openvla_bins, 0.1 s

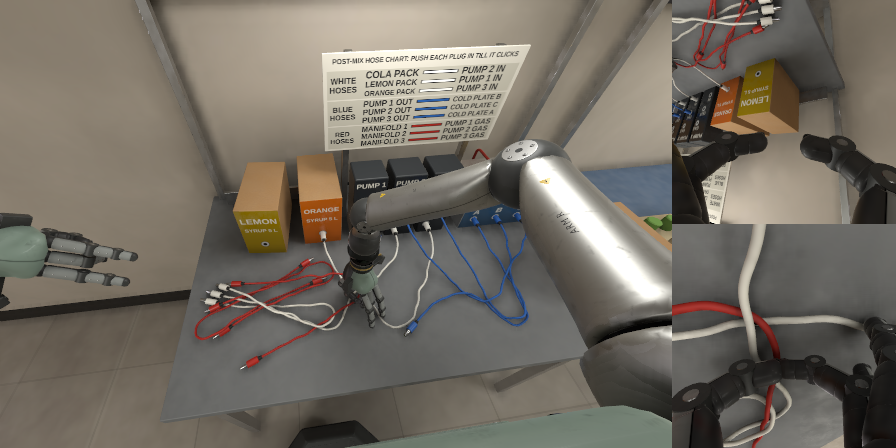R 57 221 773, -4 80 60, 75 42 -51, 0, tips 0 -10 127, 23 75 147, 0 2 129, -23 72 148. L -442 43 506, 31 5 95, -88 -34 31, 25, tips 0 22 129, 23 -101 130, 0 -21 130, -23 -101 131. Base. Camera 739, 0 -67 -74

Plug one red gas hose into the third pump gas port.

128 128 128 128 128 128 0 128 128 128 128 129 127 128 128 128 128 129 127 128 128 128 128 128 128 51 128 128 128 128 128 128 128 128 128 128 128 128 128 128 128
